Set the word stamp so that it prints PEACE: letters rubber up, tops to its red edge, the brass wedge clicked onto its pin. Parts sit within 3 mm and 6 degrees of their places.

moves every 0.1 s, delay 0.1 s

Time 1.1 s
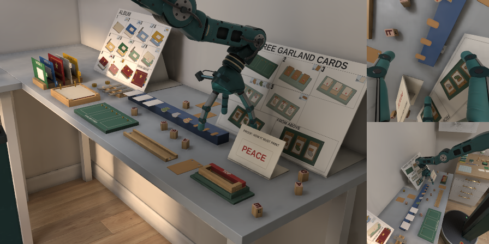C522 R531619547500600500588500548148t500416653i573542653m427542653e493536525

hold
R502498502498503498500t500506500i495497500m505497500
R506496505496507494500t500512500i490494500m510494500
R508495508494511490500i490494500m510494500
R507494509491515486500t500509500i491495500m509495500
R505493510490518483500t500506500i491495500m509495500
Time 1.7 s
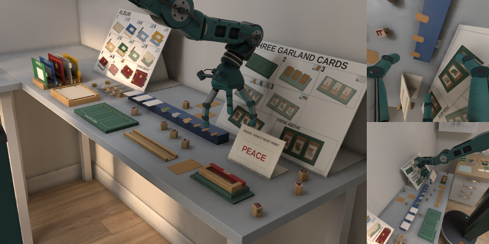C522 R534617549513599489594491534126t500428653i562536653m438536653e490538528

R502493510490521480500t500505500i491495500m509495500
R498493509491523478500t500505500i491495500m509495500
R494492508493525478500t500507500i491495500m509495500
R490491508498527478500t500508500i490495500m510495500
R488491508502529479500t500508500i490494500m510494500
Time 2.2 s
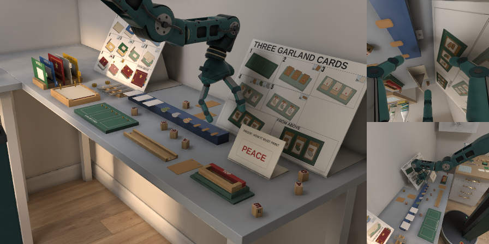C522 R533612554539584463589456494100t500438653i549528653m451528653e477549530

R486491507506529480500t500508500i490494500m510494500
R484490506509529481500t500508500i490494500m510494500
R483489506512529482500t500508500i496497500m504497500
R483488506514528483500t500508500i495497500m505497500
R482488505516528485500t500511500
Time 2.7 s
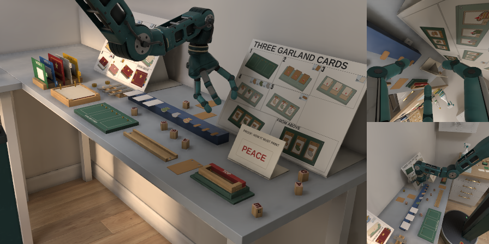C522 R524605558544577454546437438073t500451653i537521653m463521653e464559525

R482487505517528486500t500503499i493496498m507496498
R482487505519527487500t500514497i481489494m519489494
R481487505521527489500t500504500i500500499m500500499
R480486505522526491500t500511498i492495498m508495498
R480485504524525493500t500498501i510506503m490506503
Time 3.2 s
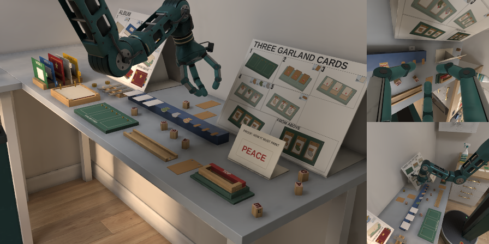C522 R514598561540584463499460408052t500462652i528516651m472516651e453567517

R481486504524523495500
R482487503523520497500
R484488502521517498500t500498501
R486489502519515499500
R487491502516512500500
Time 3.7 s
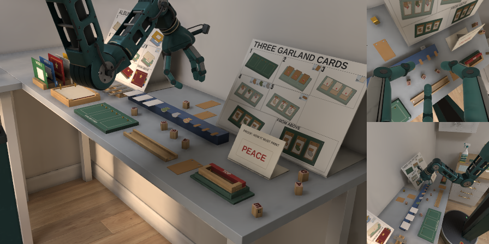C522 R505591563536593487462502407064t500460653i535520653m465520653e444571508

R489492502513509500500
R493494501510507500500
R495496501507505501500
R497497501504502501500
hold
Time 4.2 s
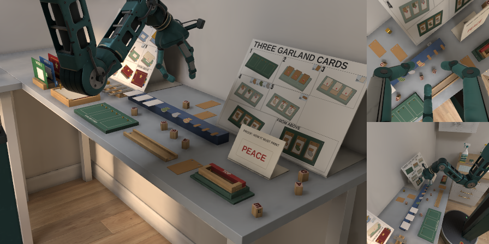C522 R501588564534594500452517414064t500460653i535520653m465520653e441572503

hold
R499501501t500501500i499500500m501500500
R496504507501498500500t500507500i495497500m505497500
R492508515502494501500t500512500i490494500m510494500
R486512525503490502500t500513500i490494500m510494500
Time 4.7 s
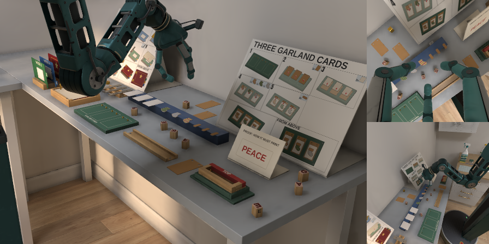C522 R498591569533594504457518412049t500468653i529517653m471517653e440572503

R481516532505488502500t500504499i496498499m504498499
R474519537507487503500t500513495i484491493m516491493
R468522538508485504500t500502500i497498500m503498500
R464522537508485505500t500509497i489494496m511494496
R462522535508487506500t500496502i505503503m495503503
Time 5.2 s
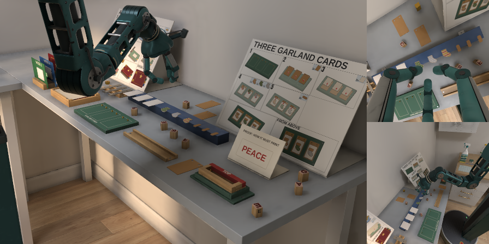C522 R484601588525595521477526406028t500477651i519511650m481511650e438573503

R460522532509488507500i503502502m497502502
R460521528509489507500
R463520522508491507500t500498501
R467518517507493507500
R475517511505495505500
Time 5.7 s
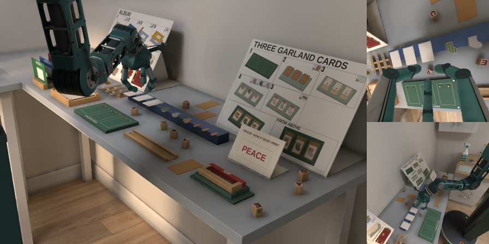C522 R462612603508593537490538408034t500474652i522513652m478513652e436573503

R484516507504497503500
R492514503
R498510501
R500505500
hold
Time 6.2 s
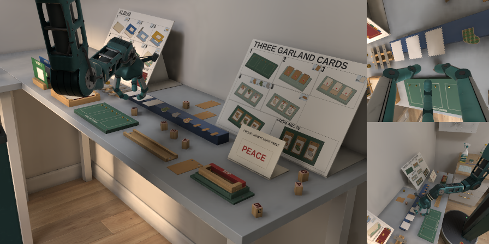C522 R458618605504591540492541409034t500474652i522513652m478513652e435573502

hold
hold
R503505495500500501500
R506509490
R506510490
R505508492
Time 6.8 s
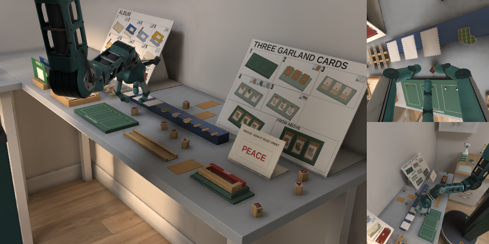C522 R460621602503591540491541409034t500474652i522513652m478513652e435573500

R503504495
hold
R500500500
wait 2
R499501502500499500500
R498501505
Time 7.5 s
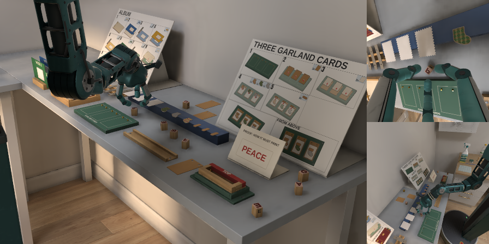C522 R460623601503591541492541409034t500474652i522513652m478513652e435573499

R497502506500499500500
R496504507
R497506506500499500500
R498507504
R499509502
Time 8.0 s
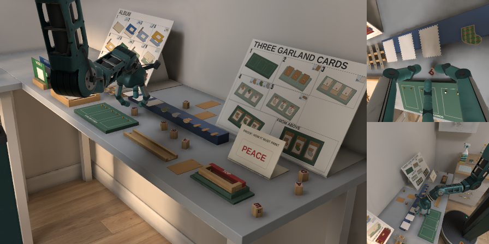C522 R459625604503591540493541409034t500474652i522513652m478513652e436573502

R499510501
R500509500
R500507500
R500504500
hold
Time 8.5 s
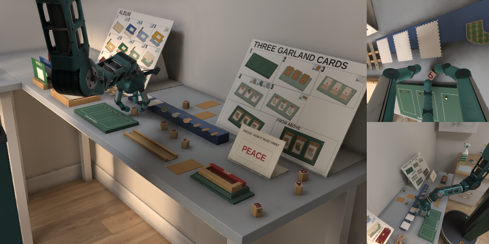C522 R459629604503591541493541409034t500474652i522513652m478513652e436573503

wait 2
Rt500504500i496498500m504498500
R500501500
Rt500505500i496498500m504498500
Rt500504500i496498500m504498500
Rt500504500i496498500m504498500
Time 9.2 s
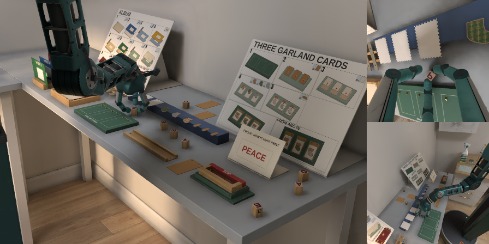C522 R459630604503591541493541409026t500479652i518511652m482511652e436573503

Rt500501499i498499499m502499499
Rt500504498i494496497m506496497
Rt500507497i489494494m511494494
Rt500508496i487493493m513493493
hold
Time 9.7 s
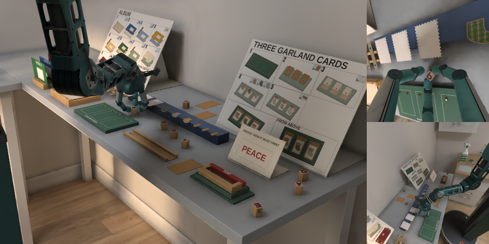C522 R459630604503591541493541409017t500486650i516509652m484509652e436573503

hold
Rt500501500
hold
hold
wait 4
R500489500
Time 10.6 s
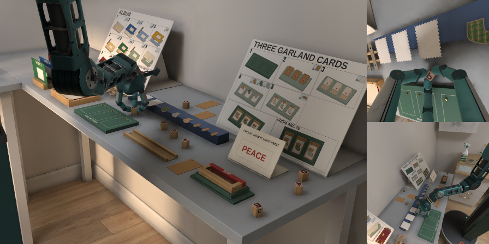C522 R459629604502591540493541409014t500490648i516509651m484509651e436573503

R502478499499498498500
R510473494496492488500
R519472489493485477500
R526478483489479470500
R530486478486476467500
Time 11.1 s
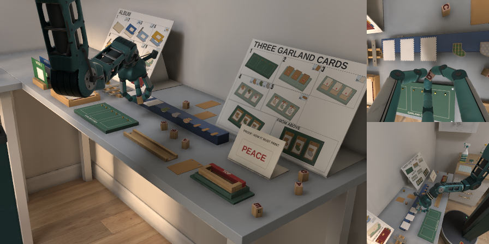C522 R467617599523591534524528407014t500490648i516509651m484509651e436573501

R531495472483474467500
R531502468480473469500
R532504466478472472500
R533504464477471474500
R533502464476469476500
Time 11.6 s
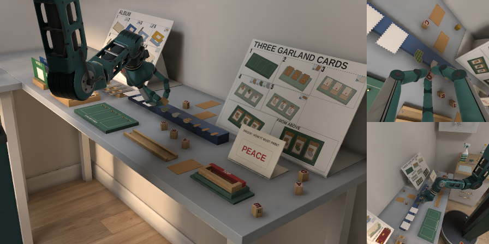C522 R487616579559577524571464440014t500490648i516509651m484509651e435574497

R534499464476468478500
R533498463475468480500
R531498461475467481500
R529499459474467484500
R528500457472467485500
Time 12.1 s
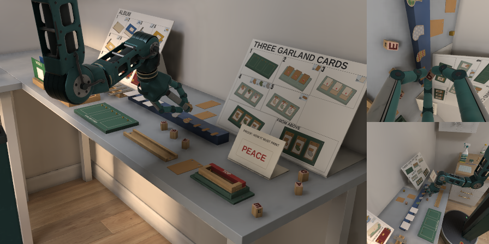C522 R504615558567567532567427514014t500490648i516509651m484509651e434574493

R527500453471467487500
R525500450470468489500
R522501447469468491500
R520500445468468493500
R518498445467470495500
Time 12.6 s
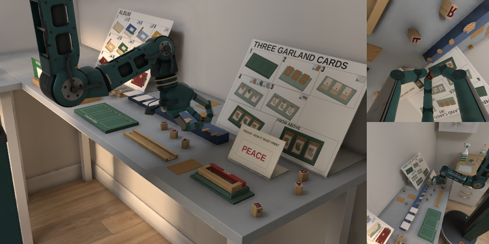C522 R516616529557576531523448582014t500490648i516509651m484509651e432574490

R517497445465471497500
R518495445464471500500
R520494445464472503500
R520495445463474507500
R518496447463476510500
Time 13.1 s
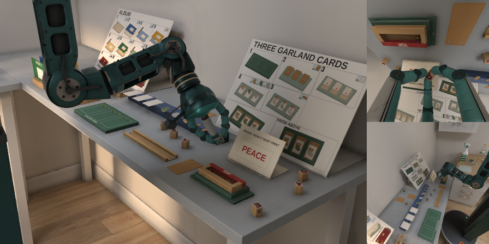C522 R523614500542591506478504598014t500490648i516509651m484509651e434574491

R515497453466479512500
R512499459471482512500
R510501468477486511500
R508504477483490508500
R504508488490495504500
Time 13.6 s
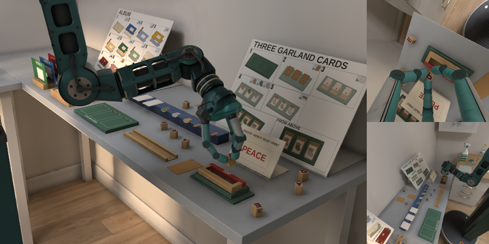C522 R528614479524592471445538575014t500490648i516509651m484509651e441573492

R501509497
R501506501
hold
hold
hold
R500503499
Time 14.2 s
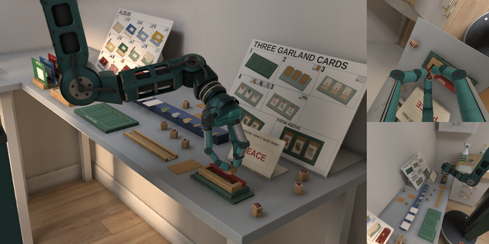C522 R529617478524592468444540573014t500490648i516509651m484509651e441573492

R500506498
R501508498
R501507499
R500505499
R500504500
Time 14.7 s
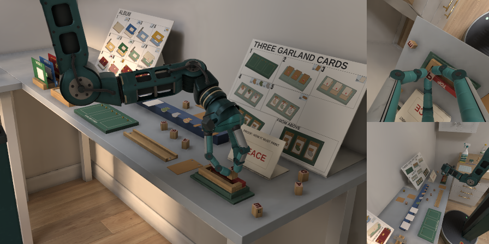C522 R529621477524592468444540573014t500490648i516509651m484509651e441573492

R500504500
R500504500
R500505500
R501506499
R501505498
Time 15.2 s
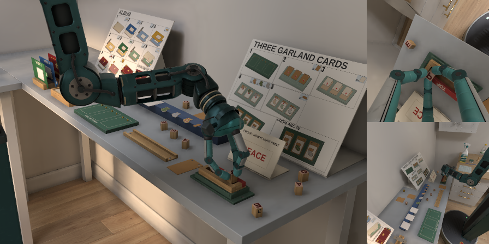C522 R529623477524592468444540573014t500490648i516509651m484509651e441573492

R501503498
R501501499
R501500499
hold
hold
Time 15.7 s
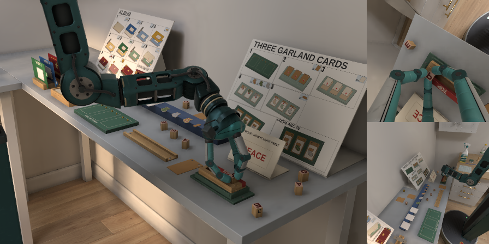C522 R530624476524592468444540573014t500490648i516509651m484509651e442573492

R500499500t500499500
Rt500493502i496498497m504498497
R500499500t500480504i509505500m491505500
Rt500473504i518510501m482510501
R500499500t500477503i519511502m481511502
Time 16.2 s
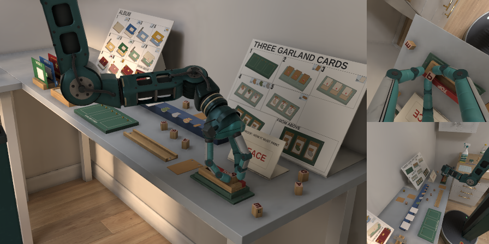C522 R530624476524592468444540573035t500473652i522513651m478513651e442573492

R500497500t500487501i514508501m486508501
R500489500i506503500m494504500
R498482504501499501500
R491481519503497504500
R484484535506494507500
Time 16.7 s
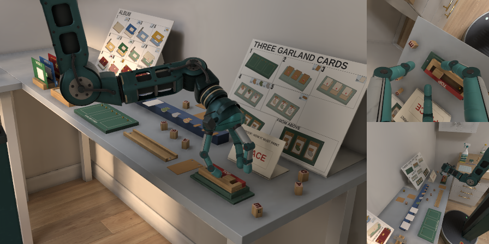C522 R527616482522594472441535572064t500460653i535520652m465520652e441573492

R479490547512492512500
R476496552516492516500
R475498554516491515500
R475499555514491512500
R474499556509491508500
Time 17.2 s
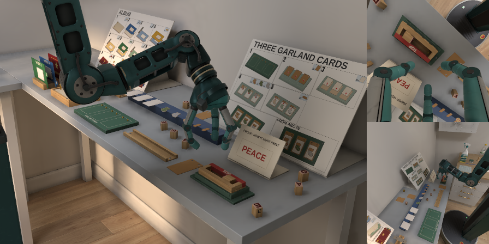C522 R515614508503600497426504567064t500460653i535520652m465520652e442573495

R473499557504491504500
R473499556501491501500
R473500557501491500500
R474500557504491501500
R474500556507490502500
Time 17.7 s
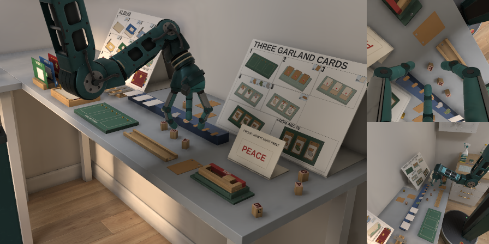C522 R499614543500600503414499552064t500460653i535520652m465520652e442573501

R474500555511491502500
R475500553513492502500
R477500548512492501500
R479501543510493500500
R484504533506495500500
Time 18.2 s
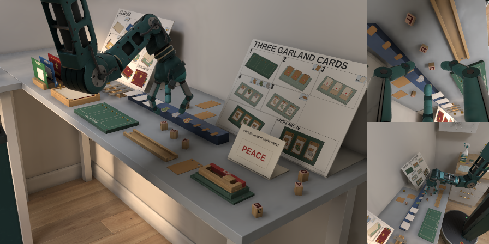C522 R487614567497598520408490538064t500460653i535520652m465520652e441572507

R489508524503496500500
R495510512
R499509503
R500506500
hold
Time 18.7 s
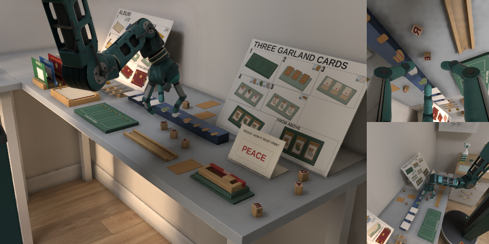C522 R484618574497597522407489535064t500460653i535520652m465520652e441571509

hold
hold
R501505499500495500500t500503500i498499500m502499500
R501511498500492500500t500509500i493496500m507496500
R500516498500493500500t500513500i490494500m510494500
R500519499500496500500t500513500i490494500m510494500
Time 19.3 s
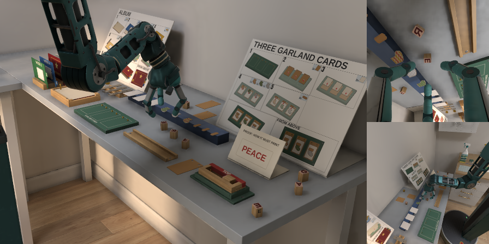C522 R484622573495597522405489528055t500465653i532518652m468518652e440572507

R500517499500498500500t500513500i490494500m510494500
R500513500t500512500i490494500m510494500
R500509500t500506500i491495500m510494500
R500505500t500504500i496497500m504498500
R500502500i499500500m502499500
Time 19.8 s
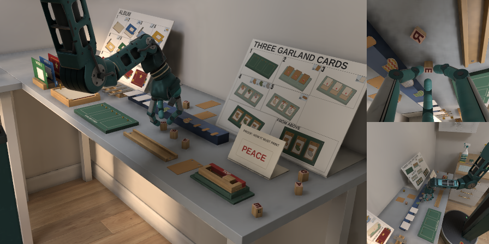C522 R484629573494597522404489525023t500481653i518510653m483510653e440572506

R500501500t500506497i495497497m504498497
Rt500510495i490494494m509495495
Rt500512494i486492492m512493493
hold
Rm505497498
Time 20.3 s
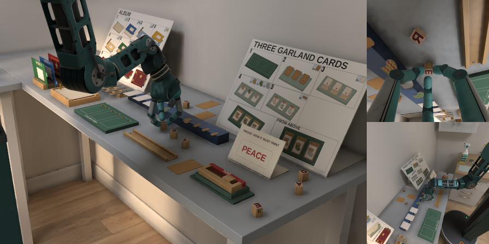C522 R484629573494597522404489525013t500484652i517510652m492505647e440572506

R500498500m501499500
R500489500
R501480499501502501500
R505477497506514503500
R511479494512527505500
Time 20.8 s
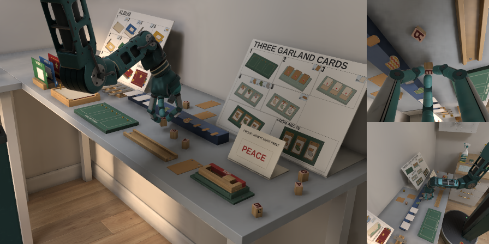C522 R485623573494597524405487528012t500484652i517510652m493504647e440572506

R516482491516535507500
R518485488517539508500
R519489486517541508500
R519491484516541508500
R518494481515542508500
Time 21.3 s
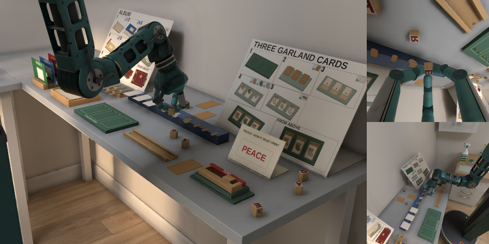C522 R494615568510585552447460575012t500484652i517510652m493504647e439573499

R518497479514542509500
R517500477512542509500i487491493
R517501475511543509500i487491493
R517502473511543509500i488491493
R517502472511543508500i488491493
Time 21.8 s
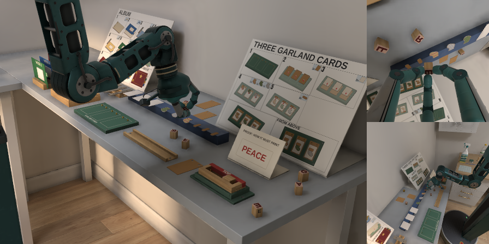C522 R505614555541575551522437575012t500484652i517510652m493504647e437574495

R516501472511544508500i488491493
R515500472511544508500i488491494
R514501472510543507500i488491494
R513502471510544506500i488491494
R511502470511544506500i488491494m502499499
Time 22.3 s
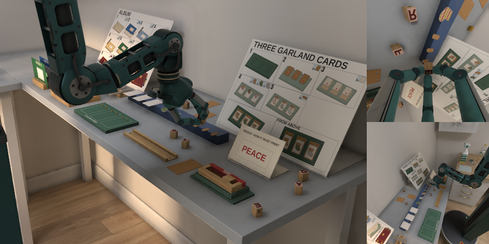C522 R514614538562575522573434519012t500484652i517510652m493504647e437574493

R510501470511544506500i488490494
R510501471511544506500i488490493
R510500472511544505500i488490493
R508499473511544505500i488490493
R507498473511544505500i488490493
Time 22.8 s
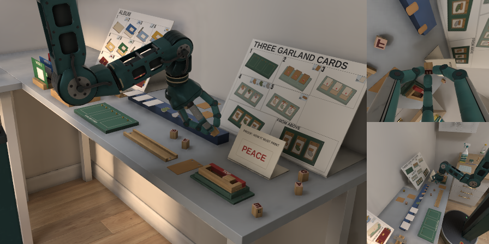C522 R519615520555582483558448437012t500484652i517510652m494504647e439574493

R507498474511543505500i488490493
R506499474512544505500i488490493
R505499474512544505500t501510496i488490493
R504499475512543505500i488490493
R503499476513543506500t501510496i488490493
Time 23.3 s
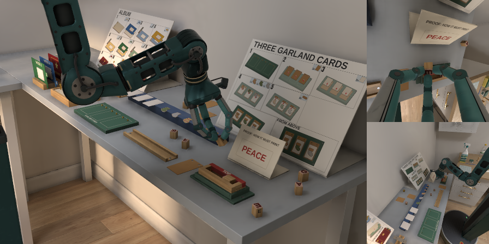C522 R521614507528591469500468405012t500484652i517510652m494504647e444573492

R503498476513543506500t501510495i488490493
R504498477513543505500t501510495i488489493
R504499478514543505500t501510495i488489493
R504499478515542505500i489489493
R503500478515541505500i489489493m501500499
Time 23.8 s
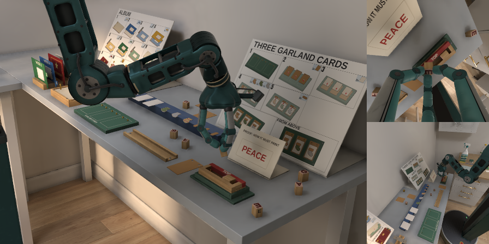C522 R522614494496599486430487430012t500484652i517510652m494504647e449572489

R503502480514538505500i489489493m501500499
R503504482512533505500i488489493m501500499
R502506485510527504500i489489493
R502508489507520502500t501510496i489489494
R501510495503510501500t501510496i489489494
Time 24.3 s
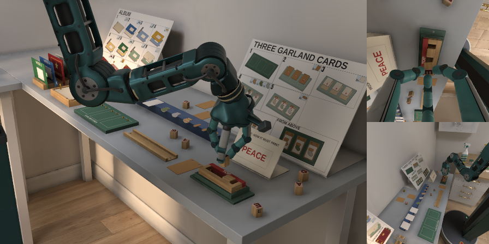C522 R524616485488598516402491482012t500484652i517510652m493504646e450572486

R500510499501503500500t501510496i489489494
R499506501t501510495i488489493m501500500
R500502500t501510495i488489492m501500500
R500500500499500500500t501510495i488489493m501500500
Rt501510495i489489493m501500500
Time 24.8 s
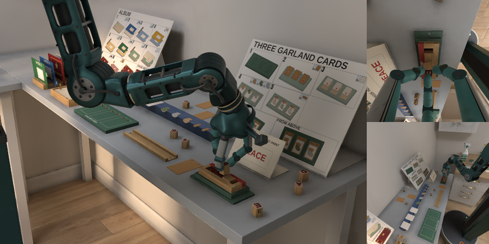C522 R524619484489598519401491488012t500484652i517510652m494504647e449572486

Rt501510495i489489493m501500500
R500500500t501510495i489489493
R501502499500503500500t501510495i489489493
R502503498500505500500t501510495i489489493
R501504499t501510495i489489493
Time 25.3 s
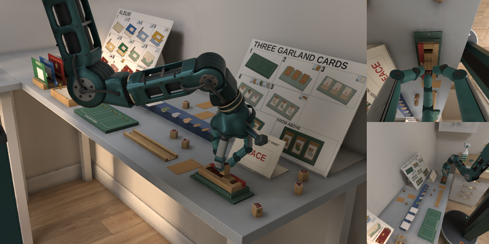C522 R524620484489598519401491491012t500484652i517510652m494504647e449572486

R500504500500501500500t501510495i489489493m500501500
R500504500t501510495i489489493
R499505500t501510495i489489493
R500508499t501510496i489489494
R501510498t501510496i489489494
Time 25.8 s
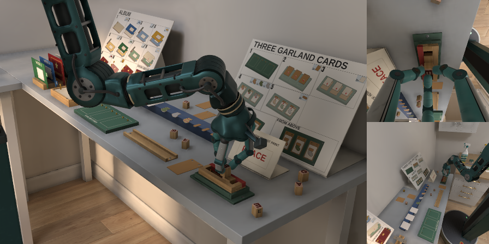C522 R524621484490598519401491493012t500484652i517510651m493504646e449572486

R502511496t501509496i490489494m501500500
R505508494t501510495i490489494m502499499
R504504494t501510495i489489494m501500500
R502501496t501510495i489489494
Rt501510496i489489494
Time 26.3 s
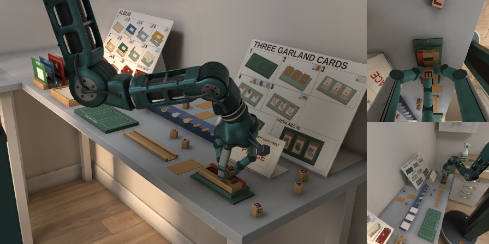C522 R526624482489598519401491493013t500484652i517510651m493504647e451572485

Rt501510496i490489494
Ri489490494m502499499
Rt501510495i489490494
Rt501510495i490489494m501500500
R500498500t501510495i490489494
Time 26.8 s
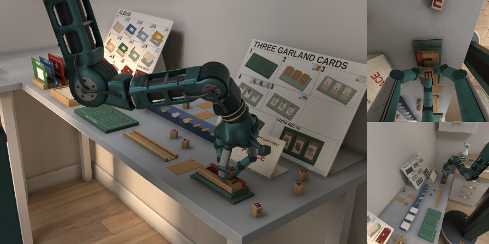C522 R526624481489598519401491493013t500484652i517510651m493504647e451572485

R500495500t501510496i490489494
R500493500t501510495i490489494
R500492500t501510495i490489494
R500494500t501510495i490489494
R500496500t501510495i490489494
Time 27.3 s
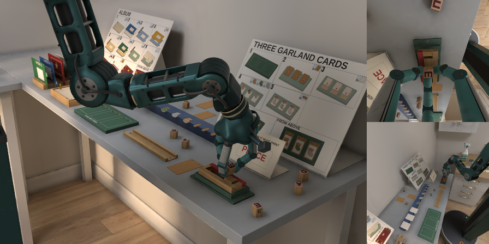C522 R526621481489598519401491493013t500484652i517510652m493504648e451572485

Rt501510496i490489494m501499499
Rt501510496i490489494
Rt501510496i490489494
Rt501510495i490489494
R500501501499500499500t501510495i490489494
